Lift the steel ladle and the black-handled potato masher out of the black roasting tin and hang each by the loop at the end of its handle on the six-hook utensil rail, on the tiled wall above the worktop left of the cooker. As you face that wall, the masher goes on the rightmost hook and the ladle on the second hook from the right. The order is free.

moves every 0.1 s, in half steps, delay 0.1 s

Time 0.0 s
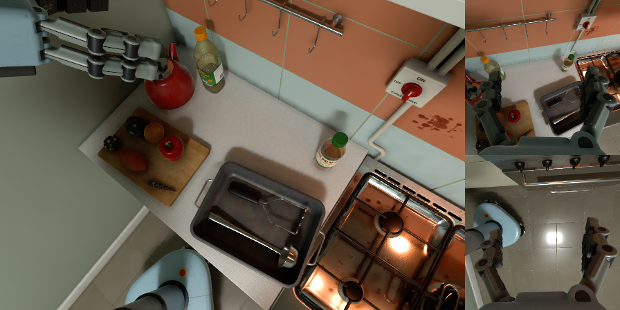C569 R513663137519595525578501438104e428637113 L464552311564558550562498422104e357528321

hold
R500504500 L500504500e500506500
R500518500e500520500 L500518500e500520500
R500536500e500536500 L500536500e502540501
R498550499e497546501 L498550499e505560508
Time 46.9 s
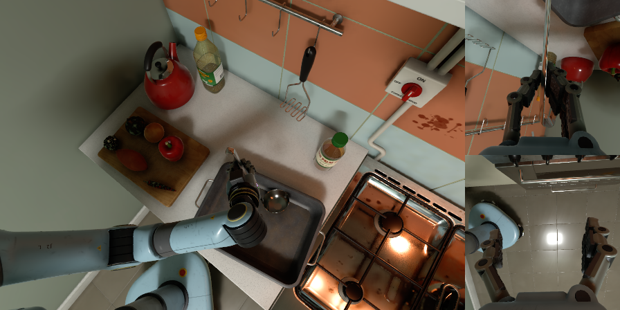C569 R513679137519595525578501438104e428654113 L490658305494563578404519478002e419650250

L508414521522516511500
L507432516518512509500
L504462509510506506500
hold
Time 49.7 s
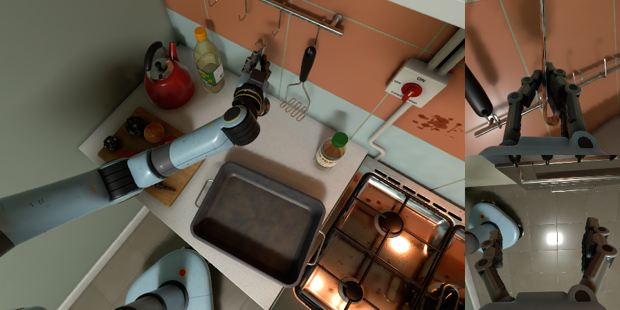C569 R513679137519595525578501438104e428654113 L506628365523521595409469528000e419636287

hold
hold
hold
L513502517502500501500
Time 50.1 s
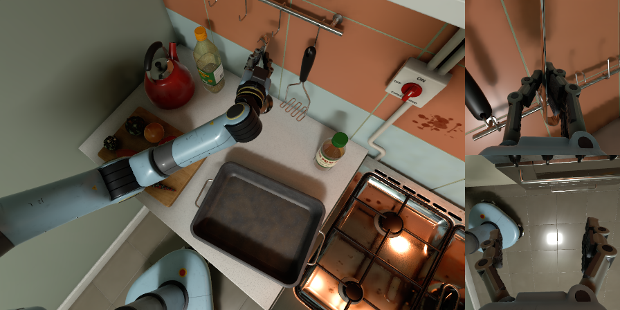C569 R513679137519595525578501438104e428654113 L507628366523520595409469529000e420635287

L524504533503500499500
L532502540
L529502536501500498500
L523500528501500498500
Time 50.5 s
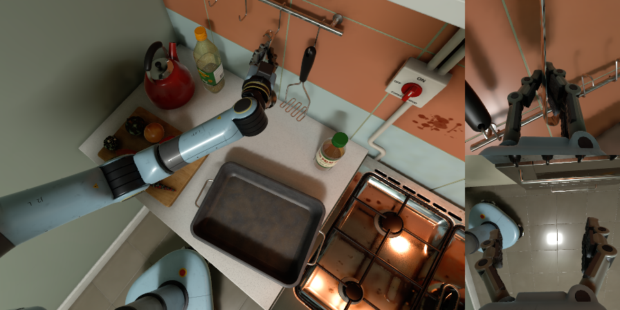C569 R513679138519595525578501438104e428654113 L511629372523519595409469528000e424631287

L515504518499500497500
L509510508498500496500
L505514503499500495500
L503518499499500495500
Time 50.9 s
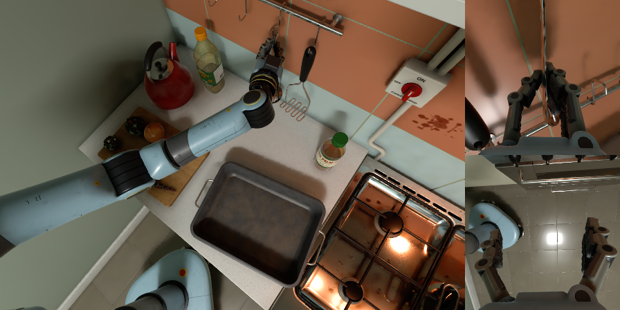C569 R513679137519595525578501438104e428654113 L515630376523519595408471528000e429626288

L504520498498500496500
L502528497497500498500
L503524499498500496500
L501512498
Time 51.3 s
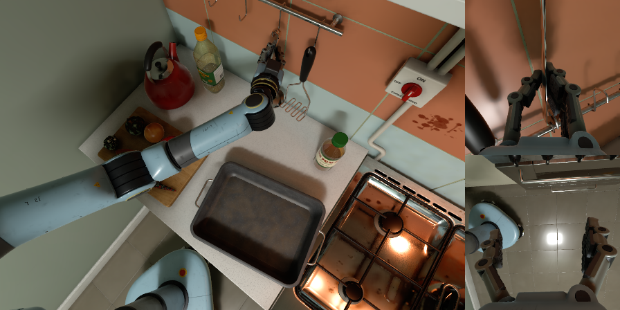C569 R513679137519595525578501438104e428654113 L516634376524519595408474528000e430626287

hold
L498504496
hold
hold
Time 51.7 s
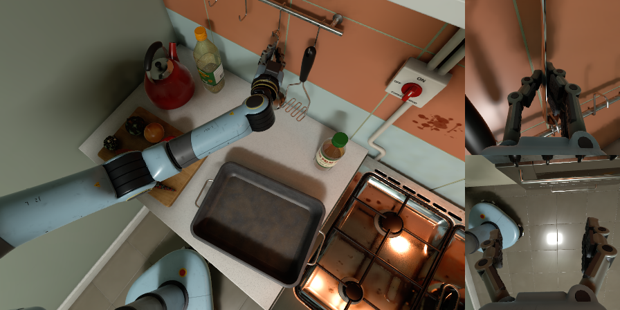C569 R513679137519595525578501438104e428654113 L516635376524520595407476528000e430626287

L498504499500500500534
hold
hold
hold
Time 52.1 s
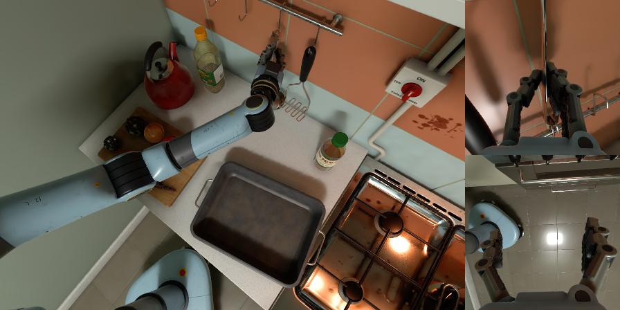C569 R513679137519595525578501438104e428654113 L516636376524520595407476529004e430626287

hold
hold
L496496484
L490492459
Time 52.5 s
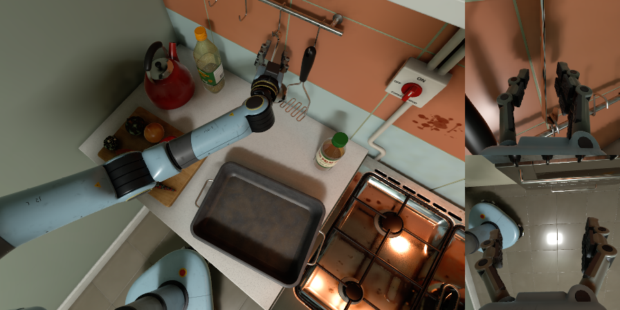C569 R513679137519595525578501438104e428654113 L516636376524520595407476529040e430626287

L484486434
L479482422
L478480417
L478482417
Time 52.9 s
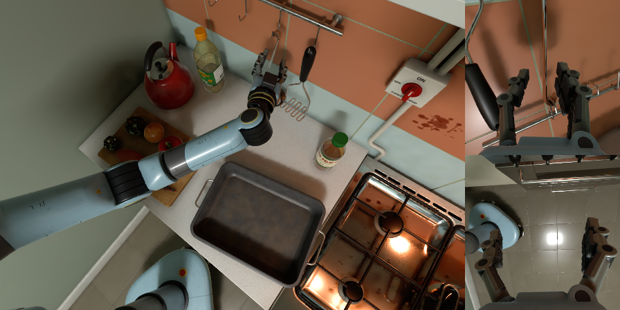C569 R513679137519595525578501438104e428654113 L514634367524520595407476529040e425634283

L478482424
L482484433
L487488452
hold
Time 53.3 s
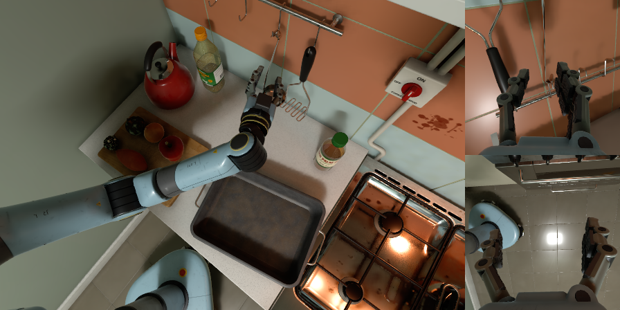C569 R513679137519595525578501438104e428654113 L509631349524520595407476529040e420642277

L498498496
hold
hold
hold
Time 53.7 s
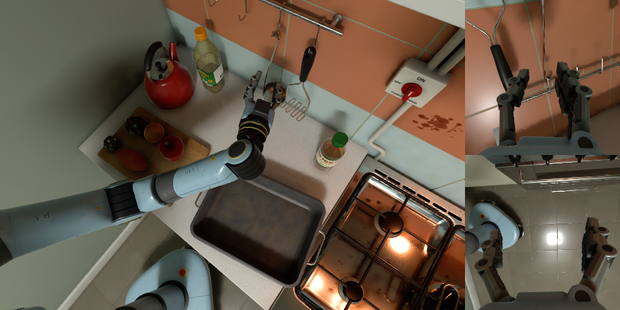C569 R513679138519595525578501438104e428654113 L508630346524520595407476529040e420643275

hold
hold
L501498498
hold
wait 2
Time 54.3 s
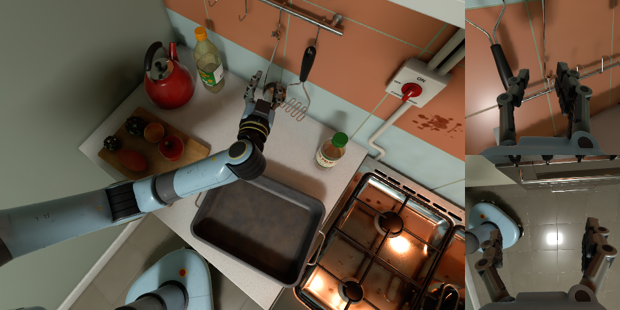C569 R513679137519595525578501438104e428654113 L508630346524520595407476528040e420643275

hold
hold
hold
hold
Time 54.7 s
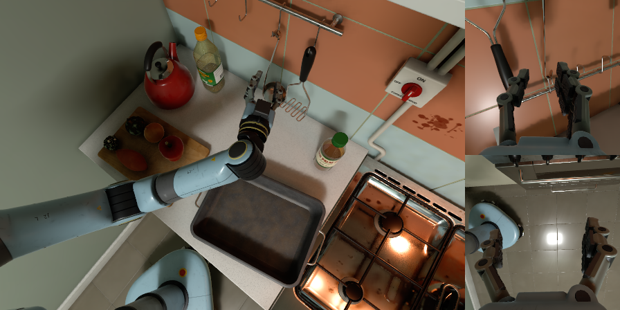C569 R513679137519595525578501438104e428654113 L508630346524520595407476528040e420643275

hold
hold
hold
hold
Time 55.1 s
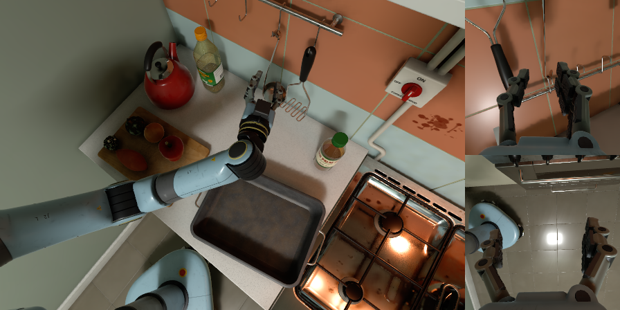C569 R513679137519595525578501438104e428654113 L508630346524520595407476528040e420643275

done
